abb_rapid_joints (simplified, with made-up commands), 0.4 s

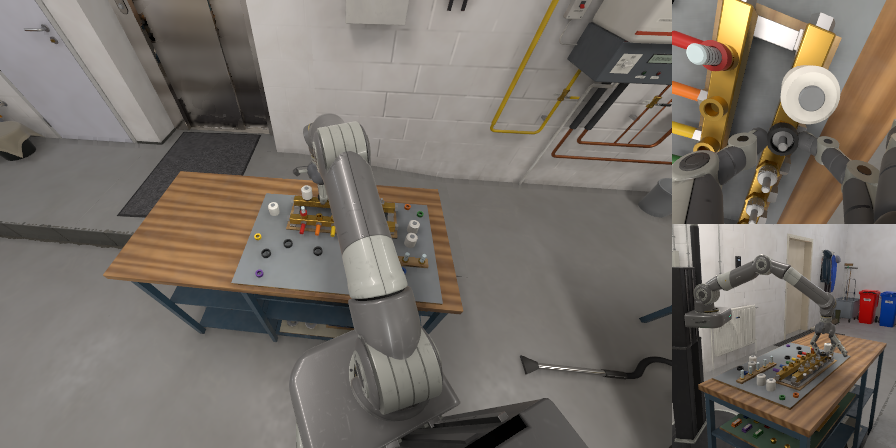R joints 7 58 -4 65 -14 67 -18, 753 -114 101, 0 0 -100, 98 -21 0, 30, tips 0 -29 176, 30 119 162, 0 24 178, -30 121 160. Torso joints 837. Base. Head -22 51. Camera 11 128 861, 58 -24 -77, -38 -92 0
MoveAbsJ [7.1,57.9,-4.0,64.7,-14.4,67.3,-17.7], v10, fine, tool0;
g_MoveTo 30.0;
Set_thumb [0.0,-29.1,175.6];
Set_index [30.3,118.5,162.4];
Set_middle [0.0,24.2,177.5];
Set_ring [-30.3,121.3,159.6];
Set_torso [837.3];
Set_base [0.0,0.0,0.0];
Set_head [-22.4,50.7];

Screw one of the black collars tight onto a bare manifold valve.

MoveAbsJ [2.3,58.6,-13.1,64.5,-5.7,68.4,18.5], v100, fine, tool0;
g_MoveTo 32.9;
Set_thumb [0.0,-31.1,175.5];
Set_index [30.3,120.9,161.0];
Set_middle [0.0,26.0,177.5];
Set_ring [-30.3,123.3,158.1];
Set_base [0.2,0.0,0.0];
